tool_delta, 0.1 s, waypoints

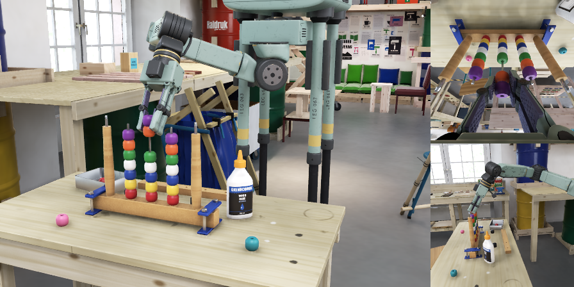R -147 191 1020, -20 85 -48, 92 0 -38, 26. Camera 414, 0 23 97, 100 0 0

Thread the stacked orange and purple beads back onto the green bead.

R507500510501500500475
